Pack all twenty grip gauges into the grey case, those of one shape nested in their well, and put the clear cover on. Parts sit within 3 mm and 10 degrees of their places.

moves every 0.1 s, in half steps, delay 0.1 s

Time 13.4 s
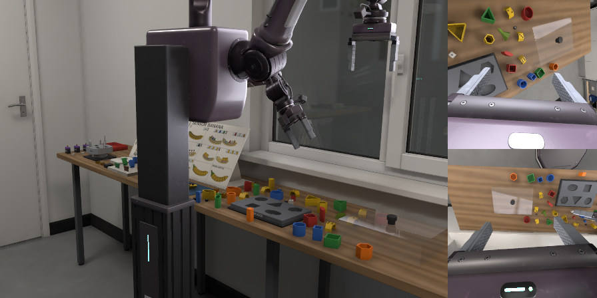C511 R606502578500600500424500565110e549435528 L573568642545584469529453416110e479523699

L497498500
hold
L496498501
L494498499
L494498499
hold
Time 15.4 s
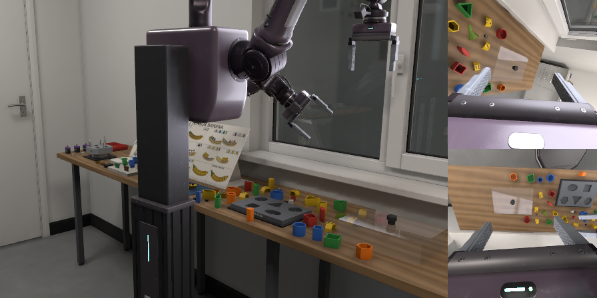C511 R606502578500600500424500565110e549435528 L585551637573563472555422470110e474544687

L493468586433416499500e468564435
L476486604428412503500e463558431
L455510619426408507500e457552427
L431534624425404509500e455546424
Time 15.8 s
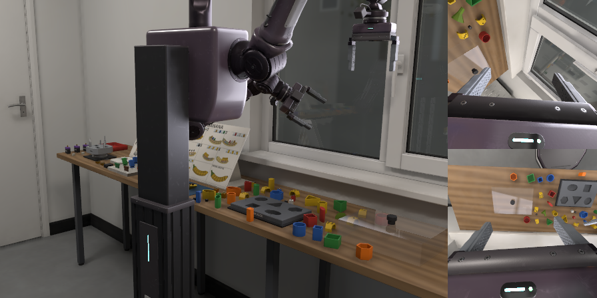C511 R606502578500600500424500565110e549435528 L585543656585553497545429554110e467558673

L409556620428404513500
L392572610431406513500
L381584595435410515500
L375592580442418515500
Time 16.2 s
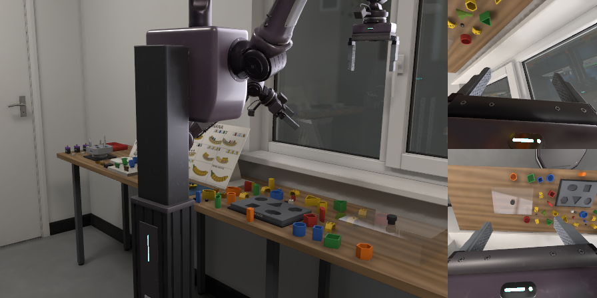C511 R606502578500600500424500565110e549435528 L566555682572566523490477597110e457567654

L375592563449426515500
L376590550456434514500
L381584537463442514500
L389574523469450512500e471500457
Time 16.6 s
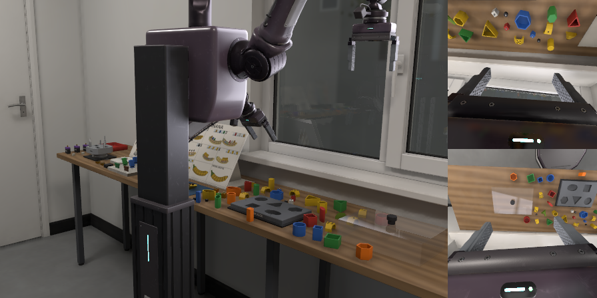C511 R606502578500600500424500565110e550435528 L539575697548583527438511578110e447570638

L401562513475456513500e478498462
L416550506481464511500
L435536502486474508500
L456524500490484507500
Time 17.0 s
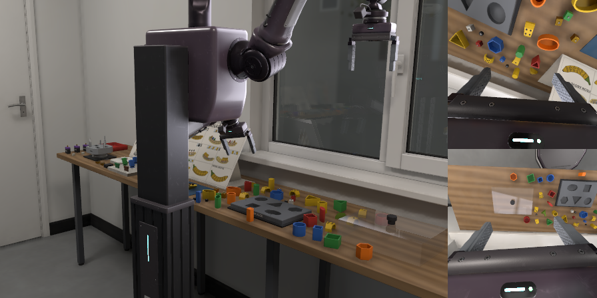C511 R606502578500600500424500565110e550435528 L517590700532592522415517549110e441569628

L477512499495492504500
L491504501
hold
hold
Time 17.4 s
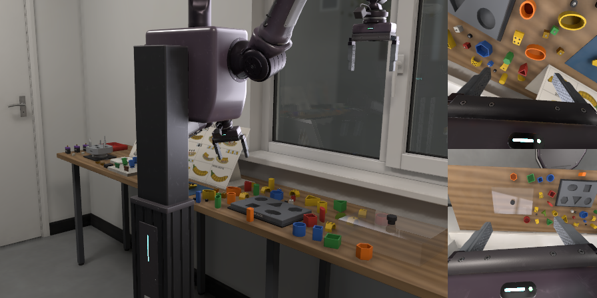C511 R606502578500600500424500565110e550435528 L511593700527594520411517541110e440568625

hold
L497498500
R498502501500498500500
R504510505500492500500
R509520509502486499500
R513530515503478498500
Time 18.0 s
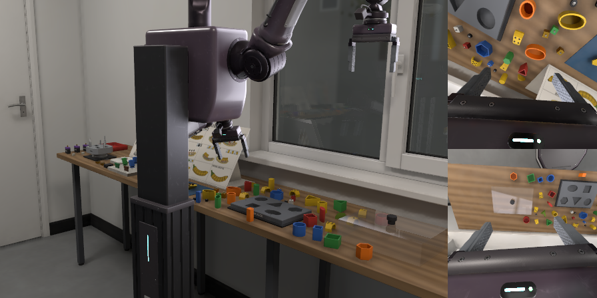C511 R607503578500600500422500563110e551436528 L511593700527594520411517542110e440568626

R517540520504472499500
R522550526506468498500
R523558535509462496500e549532492
R522568544512458496500e553540491
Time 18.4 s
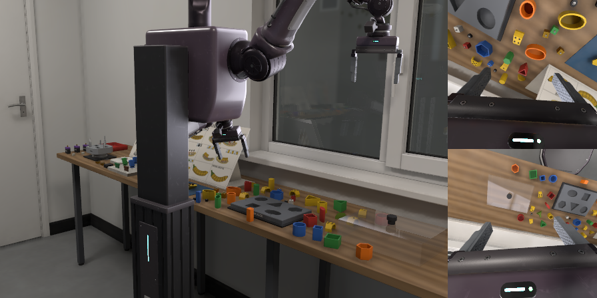C511 R611511582500600502413499549110e557439527 L511593700527594520411517542110e440569626

R519576553515454497500e554546493
R513582562518452494500e556552492
R508586573523452491500e556560492
R501588583528452487500e555568490
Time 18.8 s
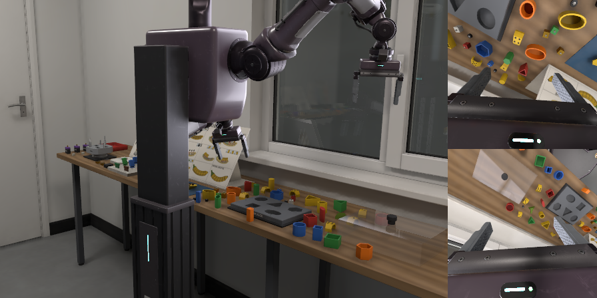C511 R616529594500599514401498512110e569449526 L511593700527594520411517542110e440569626

R491588593532454487500e553576491
R483584599537456486500e548582495
R474578605540462484500e543592494
R467568608543468481500e537602493
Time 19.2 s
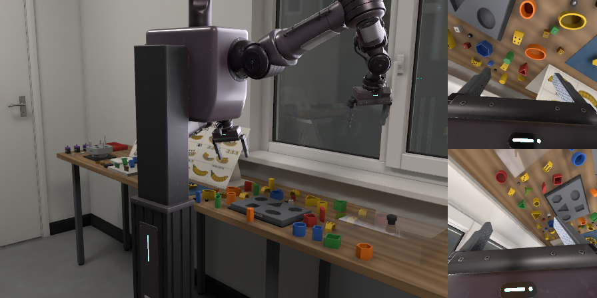C511 R616547612500594533402506481110e580465524 L511593700527594520411517542110e440568625

R463556606546476482500
R459542601546484482500
R459532594545492480500
R465522585542502480500
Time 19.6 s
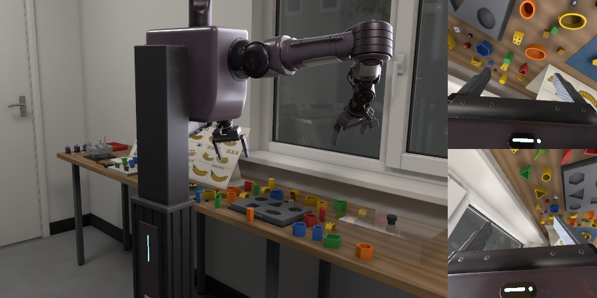C511 R608563637501576565411530466110e587488523 L512593700527594520411517542110e440568625

R470514571539510482500e486612495
R477508556534518485500e475614496
R484506539528526487500e466606497
R490504524522530489500e457598499
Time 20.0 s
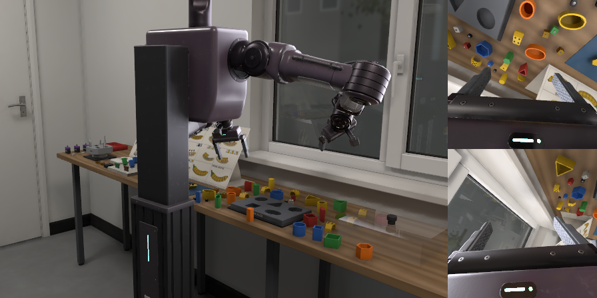C511 R602567653514554583415549483110e584511522 L511593700527594520411517542110e440568625

R496510508515534494500e450594499
R496516495509536499500e444586501
R498522484502538503500e441578503
R498526474499538506500e439570504
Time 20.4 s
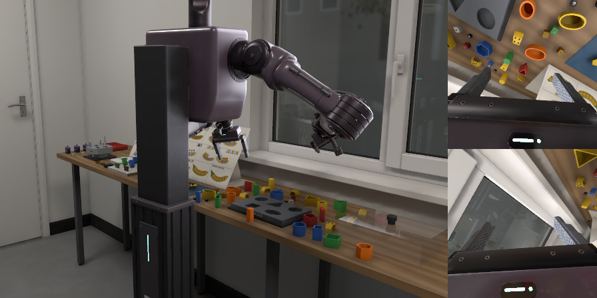C511 R601569656538543582416554510110e574531522 L511593700527594520411517542110e440568625

R494532467497534510500e436562504
R489536464492532513500e437554506
R486536461491528514500e441544508
R482534461491524514500e446536507
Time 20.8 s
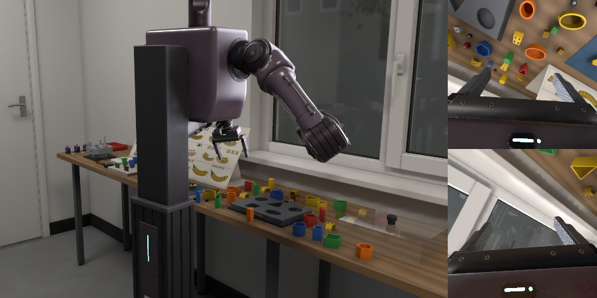C511 R601577649554549568418549530110e560545522 L511593700527594520411517542110e440568626

R481532464491522514500e451532508
R479530468491518514500e455526510
R478526474491514514500e463520510
R482520478494512512500e471516508
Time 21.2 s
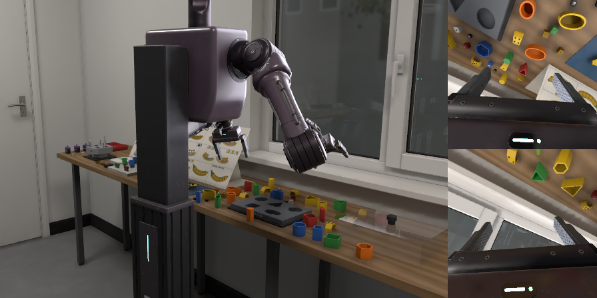C511 R597584641558560555419542540110e549551523 L511593700527594520411517542110e440569626

R486514483496508508500e479512505
R489508488496506505500e486508505
R494502495
hold
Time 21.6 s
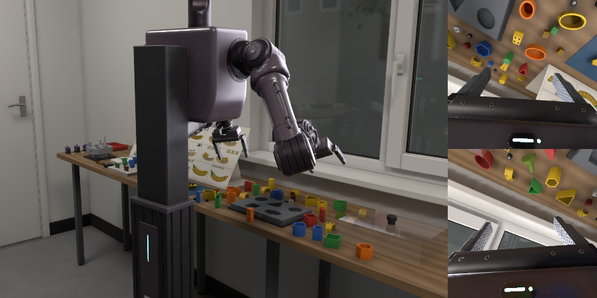C511 R594588637557566548419538545110e544554524 L511593700527594520411517542110e440569626

hold
hold
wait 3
R496496498
hold
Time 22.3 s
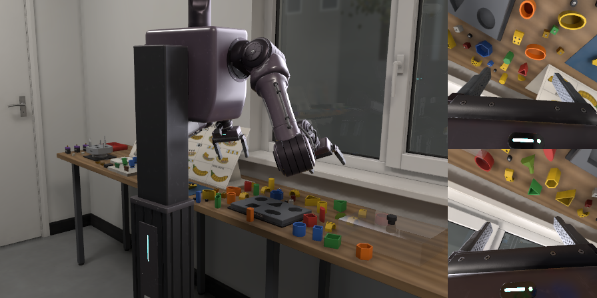C511 R594588637558566548419538545110e544554524 L511593700527594520411517542110e440568626

hold
hold
R497508510496500505500 L498502501500494500500
R496518525494500512463 L497504502500486503460
R496534545490500517500 L496508505498476504460
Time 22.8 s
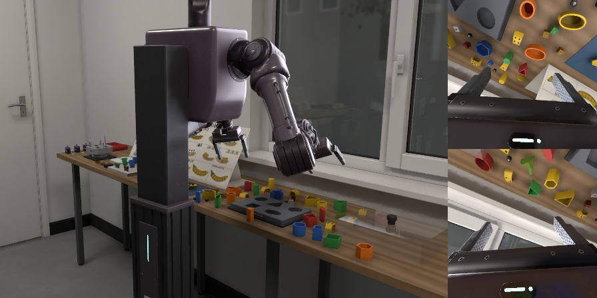C511 R594589638556568547418537544110e543554525 L511593700527594521410517540110e439569626

R496548560486500522500 L497512507498468504460
R494556571485502528500 L497518510498466504500
R493558576485502528500 L497522512498466504500
R493558576484500526500 L498528511498466504460
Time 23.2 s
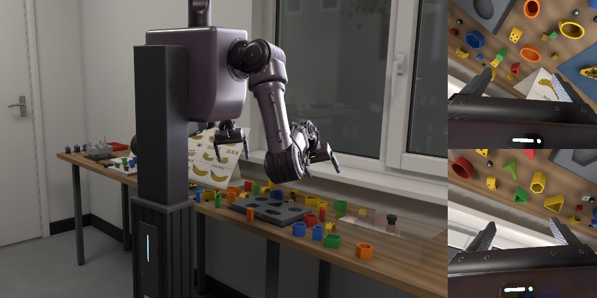C511 R593599650544580540413527542089e539565544 L511596702518595525403514519099e432569637

R495558575484500526500 L498532511498466504500
R494558573485500528500 L499534513498466504500
R494558571484500526500 L501534514497466502500
R493554559484502526500 L501536514495464504500
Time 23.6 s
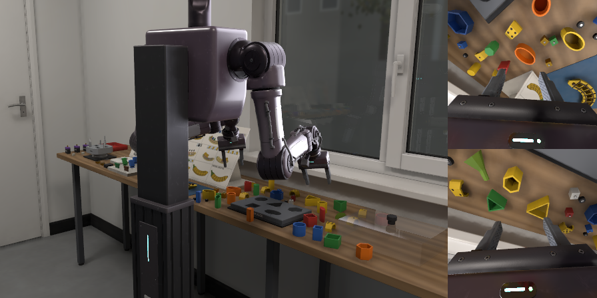C511 R593613667527592529409514540073e537569571 L511603705508596527401511492059e429569648

R496548542484502526500 L501536512495464504500
R495536524487500519500 L501534512497466502500
R496522508492500513500 L501534512497466502500
R497510500 L501532509497466502500
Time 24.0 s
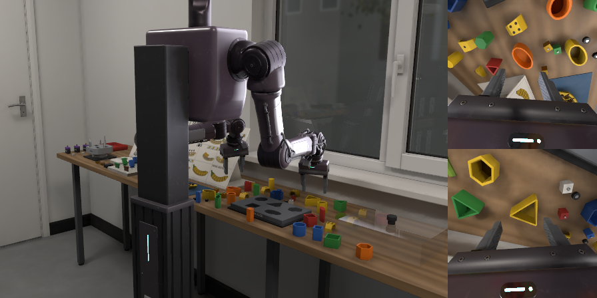C511 R591624678509598517408502540073e540565590 L512612708499597524407507465059e432568654

L500530507496466501500
L500528507496466501500
L502526506496466501500
L501520504496466501500
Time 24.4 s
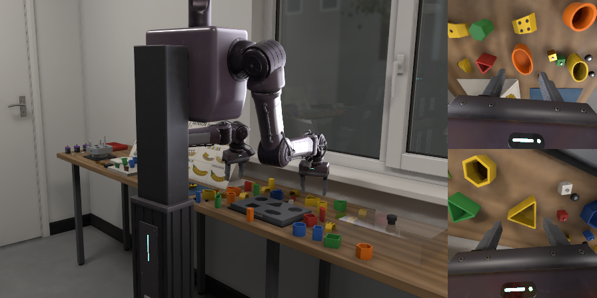C511 R591625678507598516408500540073e540565592 L512619711491598519419504441059e437568657

L498518501496464501500
L499514498496466501500
L498510497496468501500
L499506498497474500500
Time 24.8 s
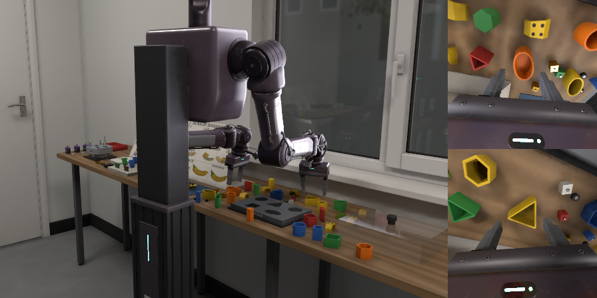C511 R591625678507598516408500540073e540565592 L512624712486598513438501422059e442568658

L499504498497484500500
L499500498497492500500
L499498498
hold
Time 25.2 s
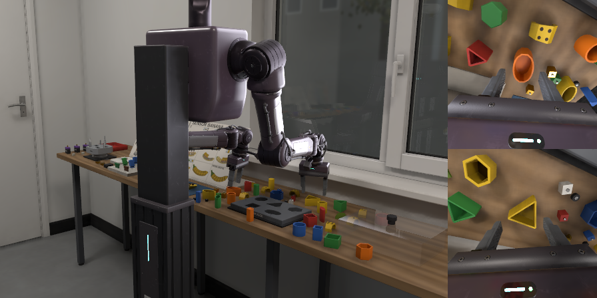C511 R591625678507598516408500540073e540565592 L512625712485599508449499414059e444568657

hold
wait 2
L500498497
hold
L500500497
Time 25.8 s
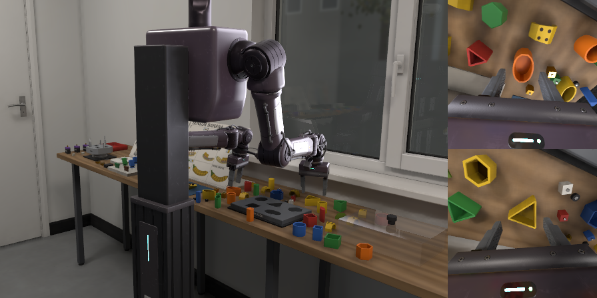C511 R591625678507598516408500540073e540565592 L512625711485599508449499414059e444568657

hold
hold
hold
R498502497 L499500498
R498506497 L499506498
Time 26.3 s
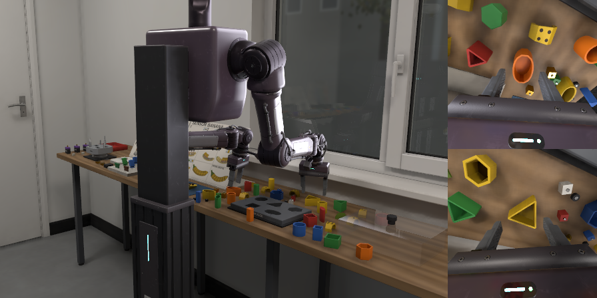C511 R591625678507598516408500540073e540565592 L512625711485599508449499414059e445568657

R498512497 L497512500503500500500
R499516496 L497516500
R499518496 L497516500
R498516497499502498460 L499516498500502500460
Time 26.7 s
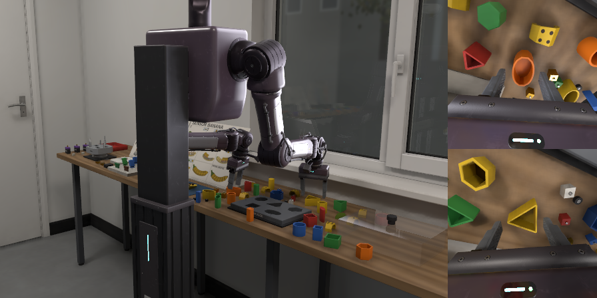C511 R591628678507598516408500540073e540565592 L512628711485598509449500414059e444568657

R499512498499502498460 L499512498500502500460
R499508498500500500460 L499506498502500499460
R499502498501500502460 L499502498
R499500498500500500460 L499500498500500500460
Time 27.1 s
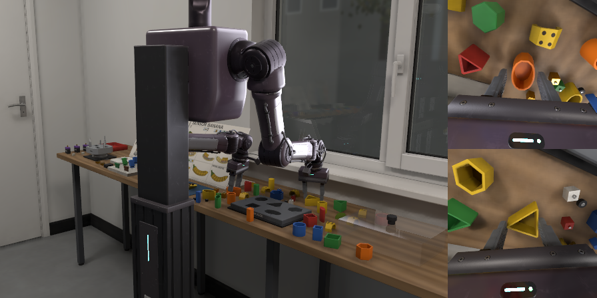C511 R591631678507599516409500541054e540565592 L512631711485598510449501414046e445568657

R499500498500500500490 L500500500500500500460
R499500498500500500490
R499500498500500500490
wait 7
Le514498502
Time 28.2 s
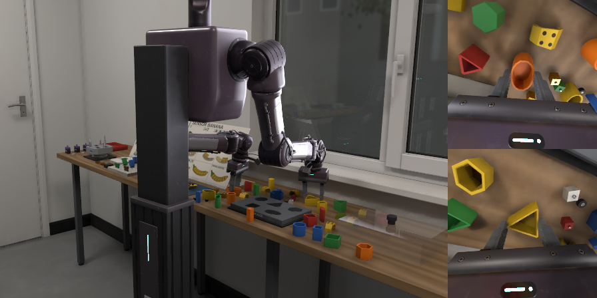C511 R591631678507599515409500541054e540565592 L512631712485598510449501414040e445568657

hold
Le518498504
hold
Le522498504
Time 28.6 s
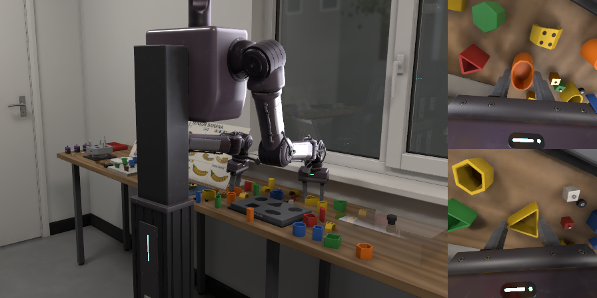C511 R591631678507599515409500541054e540565592 L512631712485598510449501414040e447568658

L499494498
R499498498 L499484498
R499494498 L499474498500504500500
R499490498 L499470498500510500500
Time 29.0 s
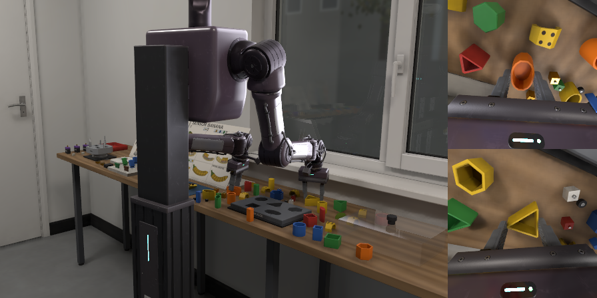C511 R591631678507599515409500541054e540565592 L512629711485598510449501414040e448567659

R499484498 L499470498500518500500
R499480498 L499470498500528500500
R499478498 L502474496500534500500
R499474498 L504476492500536500500
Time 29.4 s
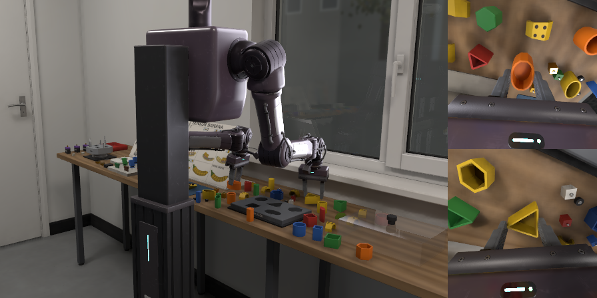C511 R591628678507599515409500541054e540565592 L512623711486598512437501422040e444567661

R499472498 L507480485500536500500
R499476498500498500500 L509484479500534500500
R499480498500496500500 L511486475500534500500
R499484498500494500500 L513490471500536500500
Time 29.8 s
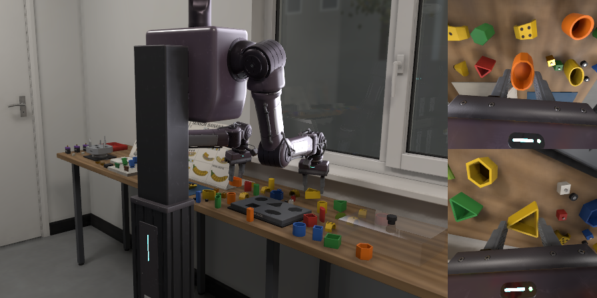C511 R591623678507599515408500540054e540565591 L514619709490598515419500442040e441567660

R499486498500490500500 L515492467500536500500
R499486498500490500500 L514494465500536500500
R499488498500490500500 L514496465500536500500
R499488496500488500500 L515496467499534498500
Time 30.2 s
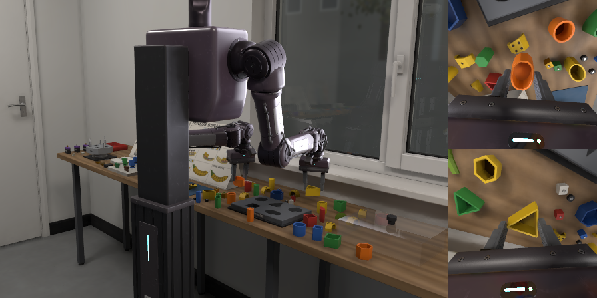C511 R591620678506599516406500534054e540565592 L517617702494598517406500467040e438568659

R501490494500488500500 L517496466499534498500
R501492492500490500500 L516498464500536500500
R501492492500490500500 L514500465500536500500
R502494489500490500500 L514500468500534500500
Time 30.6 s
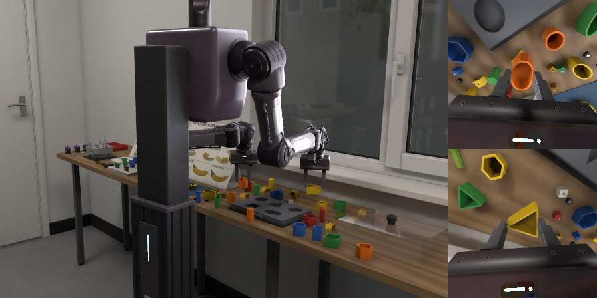C511 R591618677505599516403500526054e539565592 L521617694499598518400501494040e437568656

R503494488500490500500 L515498467500534500500
R503494488500488500500 L516498464500536500500
R502496486500488500500 L516498464500536500500
R504496485500490500500 L514498465500536500500
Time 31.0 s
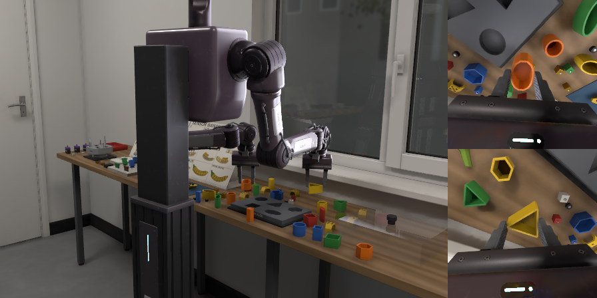C511 R592617675503599517402500518054e539565591 L524617687504598517402500521040e436569653

R504496485500490500500 L514498465500536500500
R506496484500490500500 L514500465499536498500
R506496484500490500500 L514500465499534498500
R506498484500488500500 L514498465500534500500
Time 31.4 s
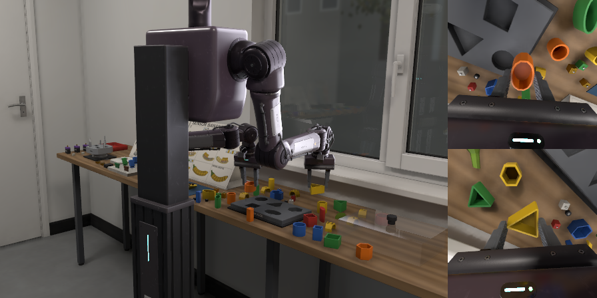C511 R593616671502599517400500510054e538566590 L528617680509598515412500547040e436569650

R504498482500488500500 L516498464500536500500
R504498482500490500500 L514498465500536500500
R504498485500490500500 L514498465500536500500
R504498485500490500500 L513500463500536500500
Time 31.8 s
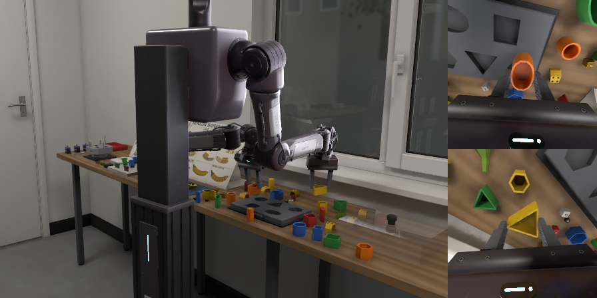C511 R595616668500599517400500501054e537566589 L532617672512598512428500569040e436570647

R504498485500490500500 L513500463500534500500
R504498485500488500500 L514498465500534500500
R504498485500488500500 L514498465500536500500
R503498488500490500500 L514500465500536500500
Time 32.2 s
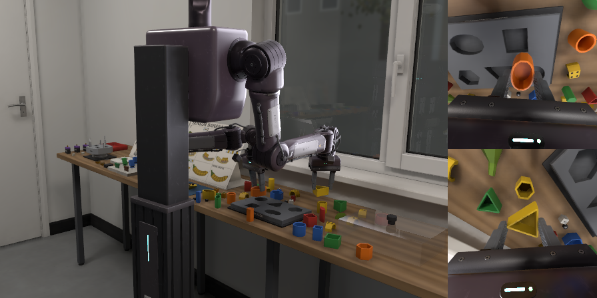C511 R596616665499599517400500493054e536566589 L535617664515598509449500586040e438570645

R503498488500490500500 L514498465499534498500
R502498489502490499500 L514498465499534498500
R502498489502490499500 L511500465500536500500
R502498489500488500500 L511500465500536500500
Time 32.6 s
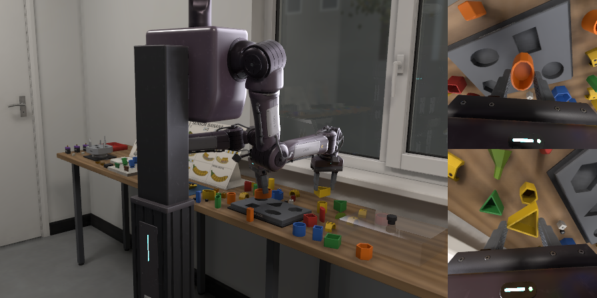C511 R597616662497598517401500485054e535566589 L539617657517598504474501597040e440570642

R502498489500488500500 L511500465500536500500
R503498490500490500500 L513500463500534500500
R501498492500490500500 L513500463500534500500
R500498493500490500500 L511502467500536500500
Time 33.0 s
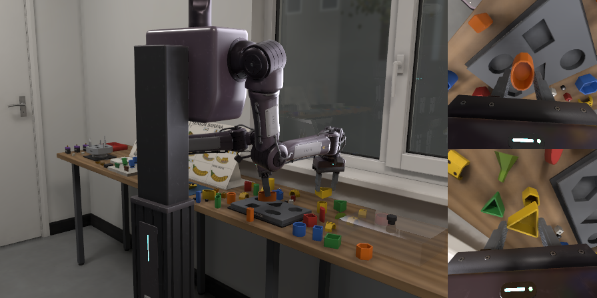C511 R598616660496598517403500476054e535566590 L542617649517598499502500600040e443570639

R500498493500488500500 L511504470499536498500
R500498493499488498500 L509506471499536498500
R500498493500490500500 L508508474500536500500
R500498493500490500500 L505508479500534500500
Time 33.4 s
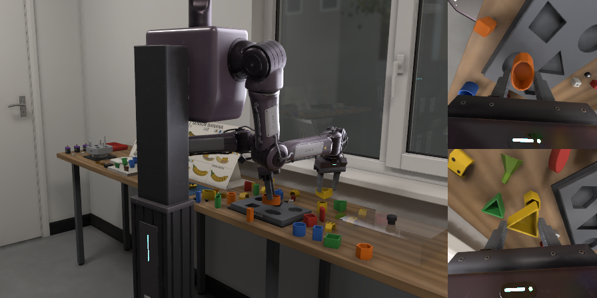C511 R598616658495599516405500468054e535566590 L545618642517598494529501596040e446570636

R499498496500490500500 L503510483500534500500
R498498497500490500500 L501512487500536500500
R498498497500490500500 L501510492500536500500
R498498497500488500500 L499508496499534498500
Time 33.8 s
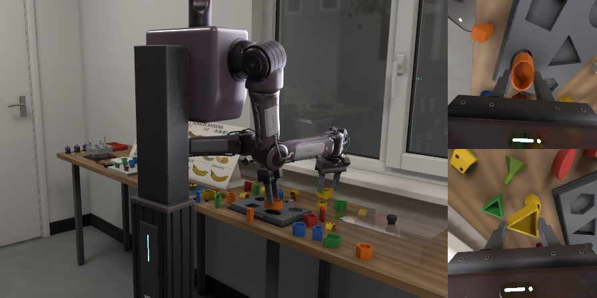C511 R599616657493598516408500461054e535566591 L546621638514599490554501584040e450569635

R498498497500490500500 L498506497499532498500
R498498497499492498500 L496504498500524500500
L497500500502514499500
R499498498500498500500 L497500500500506500500
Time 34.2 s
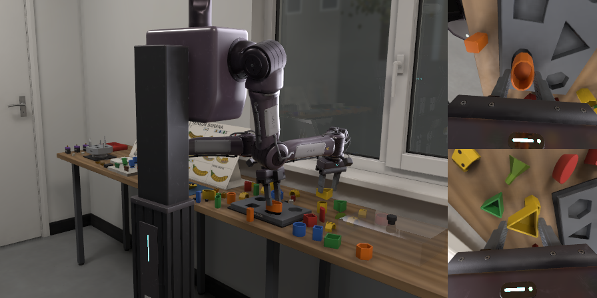C511 R599616657492599515411500454054e536565592 L546623637512598487572501569040e452569633

L497500500
hold
hold
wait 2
L496498501
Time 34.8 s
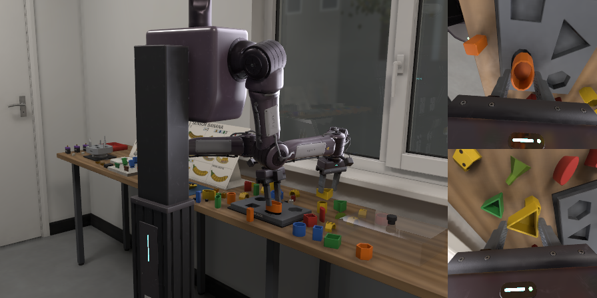C511 R599616657492599515412500453054e536565592 L546623637511598486574501567040e453569633

hold
hold
hold
L497504500502500499500
L496508498
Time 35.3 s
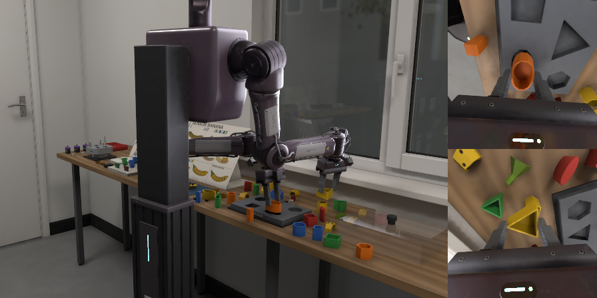C511 R599616657492599515412500453054e536565592 L546623638511598486574501567040e452569633

L494508499
L496504498
L499504498
L499506498e499500498
